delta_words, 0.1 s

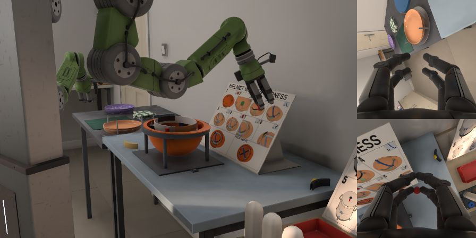R 282 222 1227, 43 90 3, 5 1 -100, 0, tips 18 -7 146, 18 6 146, -18 15 147, -18 -13 147. L -400 261 1690, 5 64 76, -14 76 -63, 25, tips 19 20 147, 18 -21 147, -18 -21 147, -18 21 147. Base. Camera 1293, 0 22 98, 100 2 0

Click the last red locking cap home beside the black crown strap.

R left 61 down 9 away 16 tipnear 1 cw 3 tipleft 1t500502500i500497499m500494498r500506498 L right 0 close 1i500500500m500500500r500500500 B500500500
